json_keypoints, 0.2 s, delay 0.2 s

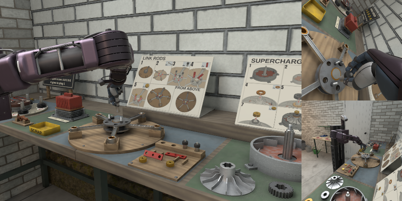R 501 -97 152, 22 2 -97, 28 96 8, 14, tips 12 25 105, 21 50 106, 5 53 105, -8 35 48, -18 35 43. Base. Camera -120 -917 384, 69 69 -22, 70 -71 -1
{"arm": {"points": [474.5, -99.3, 268.7, 496.5, -113.1, 150.3, 506.0, -80.6, 153.1], "thumb": [12.3, 25.0, 104.6], "index": [20.7, 50.3, 105.8], "middle": [5.2, 52.7, 104.7], "ring": [-8.2, 35.4, 47.7], "little": [-18.4, 35.2, 42.9]}, "base": [0.0, 0.0, 0.000]}

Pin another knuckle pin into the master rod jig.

{"arm": {"points": [485.4, -44.9, 238.6, 484.1, -54.9, 118.6, 486.9, -35.1, 118.6], "thumb": [14.0, 36.0, 101.7], "index": [19.0, 44.0, 103.9], "middle": [5.1, 47.9, 103.2], "ring": [-8.2, 35.1, 47.7], "little": [-18.2, 35.0, 43.0]}, "base": [0.0, 0.1, 0.000]}
